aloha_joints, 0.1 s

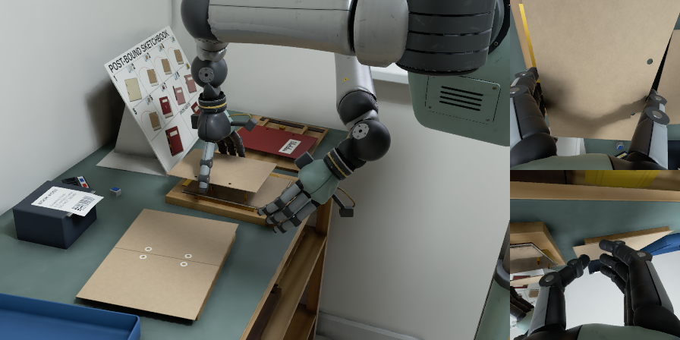R joints 68 12 -123 124 -9 -79 33, 348 103 77, 59 42 -69, -44 88 15, 14, tips 0 -17 145, 23 15 147, 0 15 147, -23 15 147. L joints 86 1 -111 64 -70 12 75, 549 -6 65, -12 -3 -99, -19 98 -1, 126, tips 0 85 139, 23 -83 141, 0 -83 140, -23 -83 141. Torso joints 816. Base. Camera -74 935 654, 44 -77 -46, -86 -51 5
[1.497, 0.022, -1.943, 1.115, -1.225, 0.209, 1.312, 1.00, 0.000, 0.085, 0.139, 0.023, -0.083, 0.141, 0.000, -0.083, 0.140, -0.023, -0.083, 0.141, 1.181, 0.205, -2.148, 2.156, -0.166, -1.371, 0.572, 0.11, 0.000, -0.017, 0.145, 0.023, 0.015, 0.147, 0.000, 0.015, 0.147, -0.023, 0.015, 0.147, 0.816, 0.000, 0.000, 0.000]

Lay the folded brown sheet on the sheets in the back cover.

[1.480, -0.162, -2.002, 0.864, -1.215, 0.318, 1.263, 1.00, 0.000, 0.081, 0.141, 0.023, -0.081, 0.142, 0.000, -0.083, 0.141, -0.023, -0.078, 0.143, 1.181, 0.207, -2.147, 2.158, -0.167, -1.372, 0.572, 0.11, 0.000, -0.017, 0.145, 0.023, 0.015, 0.147, 0.000, 0.015, 0.146, -0.023, 0.015, 0.146, 0.816, 0.000, 0.000, 0.000]
